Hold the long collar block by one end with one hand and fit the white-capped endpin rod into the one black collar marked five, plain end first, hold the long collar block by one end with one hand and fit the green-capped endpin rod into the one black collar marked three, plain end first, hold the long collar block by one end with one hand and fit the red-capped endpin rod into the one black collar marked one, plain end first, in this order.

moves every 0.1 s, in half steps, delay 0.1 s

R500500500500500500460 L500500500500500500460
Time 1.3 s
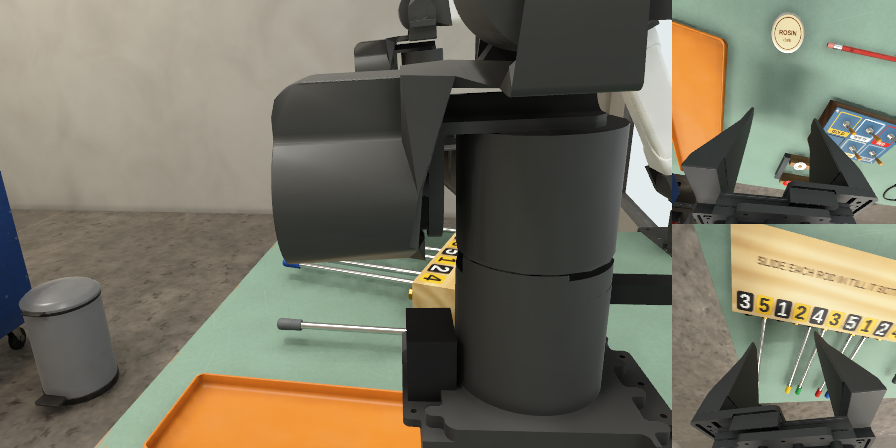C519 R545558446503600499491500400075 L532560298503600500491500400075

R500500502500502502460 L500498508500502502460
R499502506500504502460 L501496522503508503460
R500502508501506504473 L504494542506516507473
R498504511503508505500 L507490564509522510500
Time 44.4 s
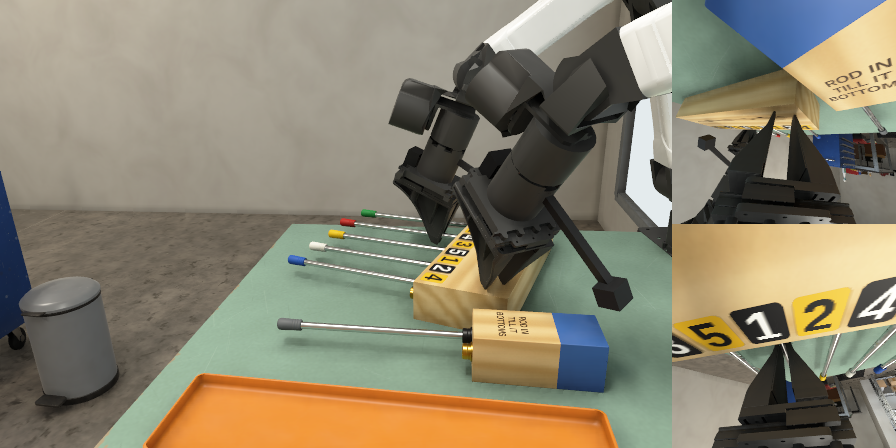C519 R537580452465591520449499414007 L544571391479580557408503462022

R534504486
R539506484497498488500
R547508481496496484500
R549510480
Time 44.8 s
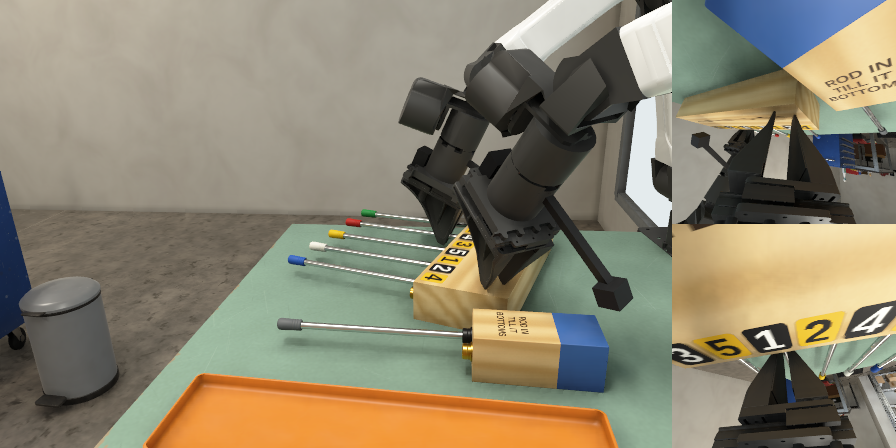C519 R539580451463590521449499414008 L544571391479580557408503462022

hold
hold
R527502491498500490500
R509496502500502498513
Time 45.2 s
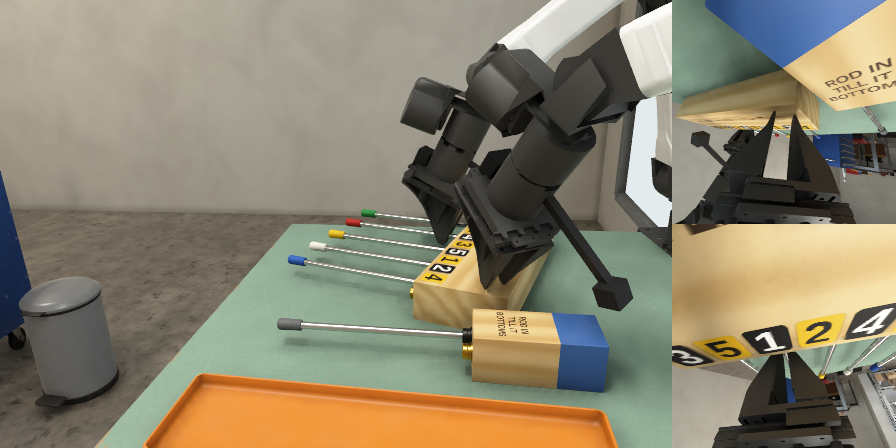C519 R539580451462590521449499414007 L544571391479580557408503462022

R505494503500502500500
hold
hold
R506494499 L558624408
R504488501 L551610420456498471500
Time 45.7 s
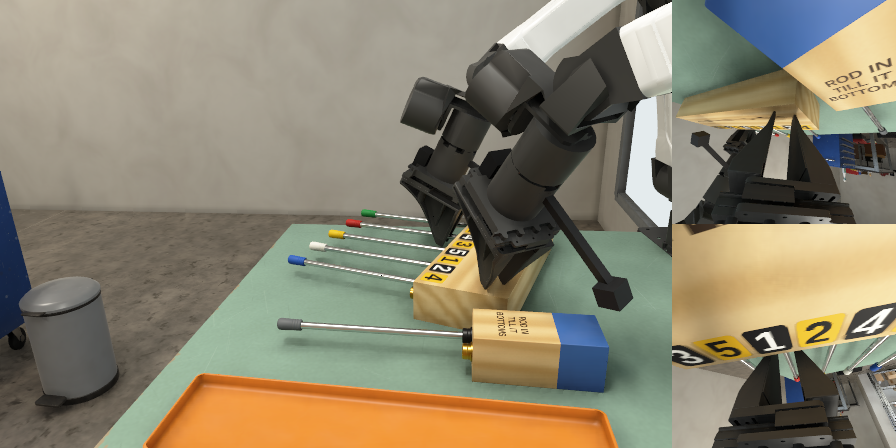C519 R539580451461590522448499414020 L544571391479580557408503462022

R500484502 L542590436464498478500
R497480503500500502500 L532574447471498482500
R495474503 L521552460478498487500
R493452506 L516520473486500493500
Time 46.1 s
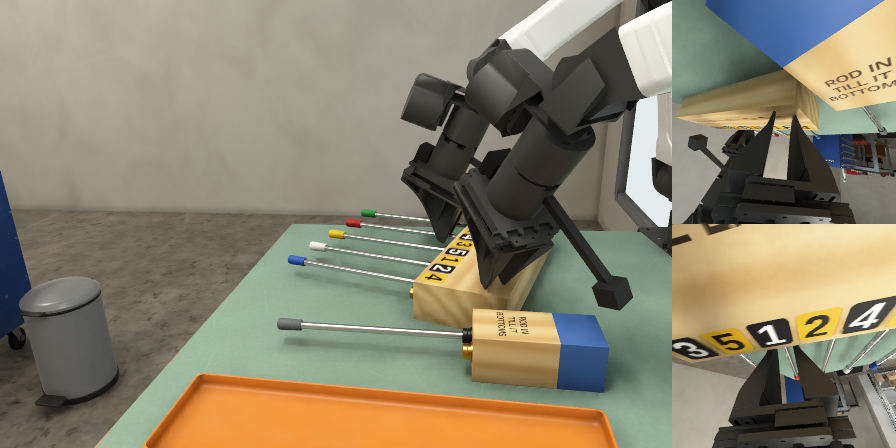C519 R540579452462590522448499414020 L544571391479580557408503462022

R490430509 L507488478491500496500
R488414509 L508460475493500498500
R489414507 L509432477
R493428504498498499500 L504410481
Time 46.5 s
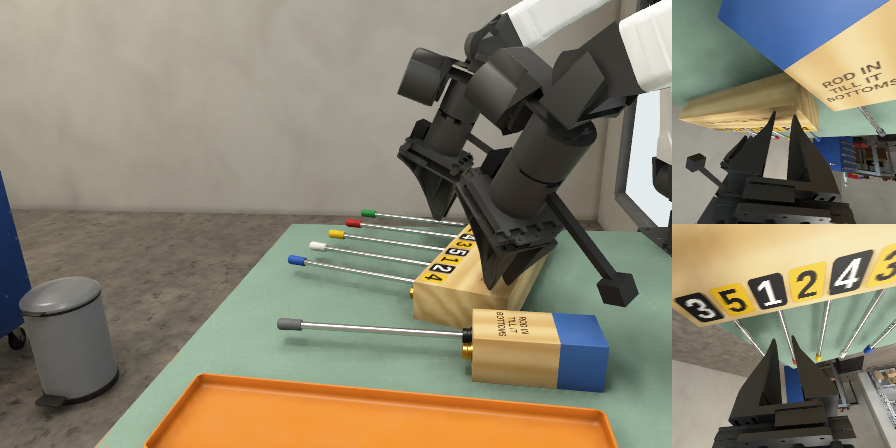C519 R538568453461590522448499415020 L545569390481581555408504462022

R495446503 L499402486
R495462503 L499414488
R496476501500500498500 L502434489
R498490500 L504458491
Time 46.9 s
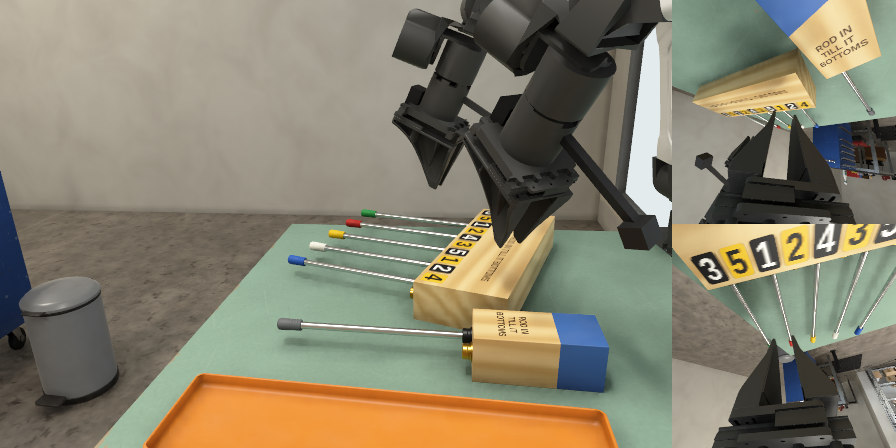C519 R537557453462590521449498414020 L546556387481581555408504462022

R499496502 L502472491
hold
hold
L498488499
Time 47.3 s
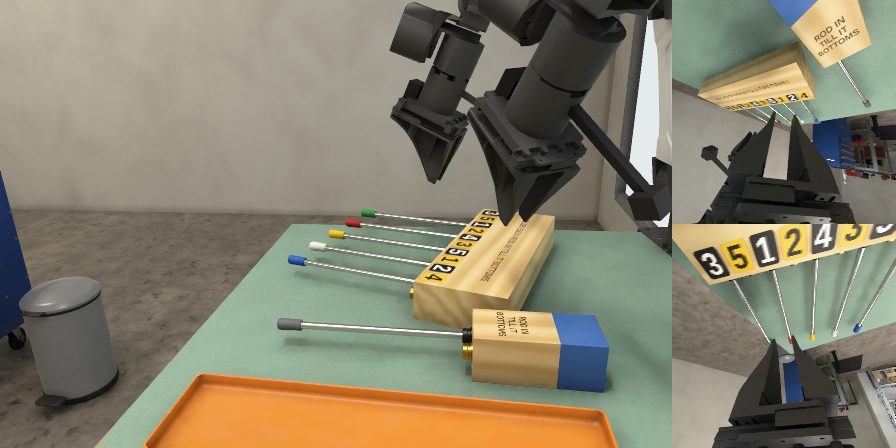C519 R537555454462590521449498414020 L546549386481582555408504462022

hold
hold
hold
hold
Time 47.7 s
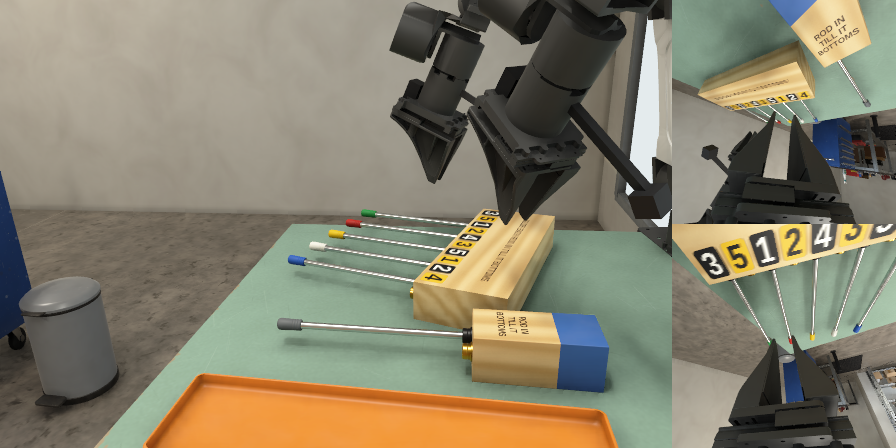C519 R537555454462590521449498414020 L546549386481582554408504462022

hold
hold
hold
hold
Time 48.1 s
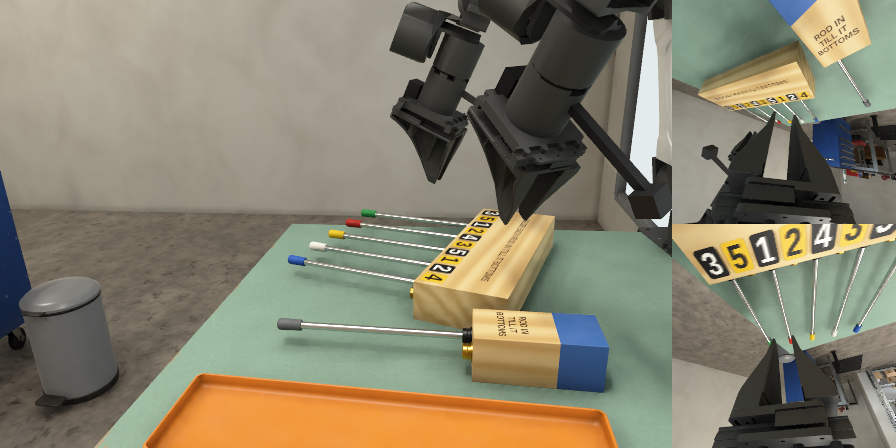C519 R537555454462590521449498414020 L546549386481582555408504462022

hold
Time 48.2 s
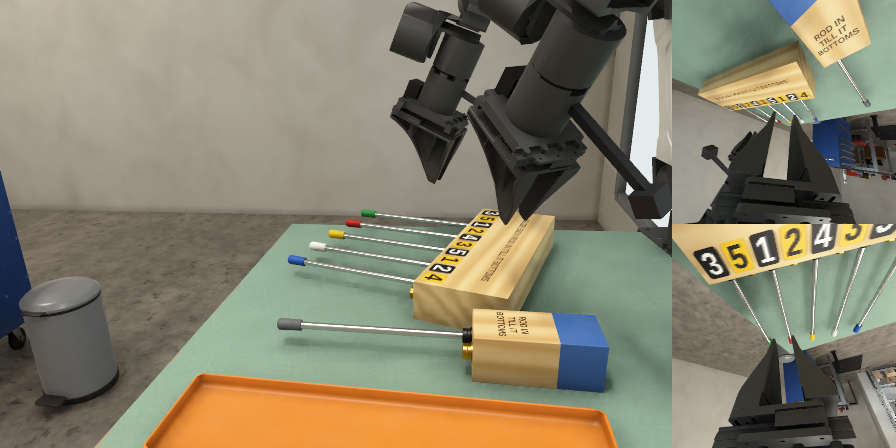C519 R537555454462590521449498414020 L546549386481582555408504462022

hold
hold
hold
hold
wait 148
done
